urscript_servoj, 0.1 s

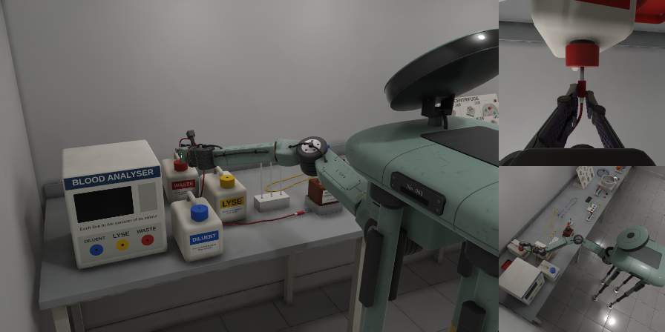R joints 0 107 -113 60 32 -46 -86, 1050 329 1012, 97 11 -19, -12 99 0, 12. Torso joints 597. Base. Camera -500 681 1565, 86 -35 -37, -38 -93 0
servoj([0.0046, 1.8674, -1.9714, 1.0480, 0.5590, -0.8093, -1.5078])
rq_move(229)
set_torso([0.597])
set_base([0.000, 0.000, 0.0000])

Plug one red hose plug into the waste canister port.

servoj([0.0048, 1.8557, -1.9737, 1.0496, 0.5427, -0.8098, -1.4949])
rq_move(254)
